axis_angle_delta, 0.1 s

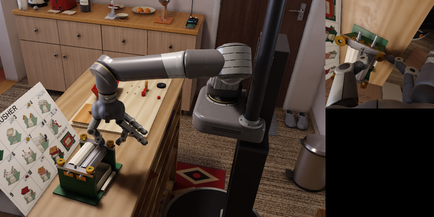R 429 364 146, 0 0 -100, -94 -33 0, 37, tips 0 -31 175, 30 125 156, 0 29 178, -30 124 157. Base. Camera 37 1229 877, 19 -82 -53, -97 -25 4

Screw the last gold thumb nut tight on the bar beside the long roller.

position: 0.0 0.0 0.2; rotation: 0.00 0.00 1.00 10.0; gripper: 3.8; thumb: 0.0 -0.1 0.0; index: 0.0 0.0 0.0; middle: 0.0 0.0 0.0; ring: 0.0 0.1 0.0
base: 0.0 0.0 0.0
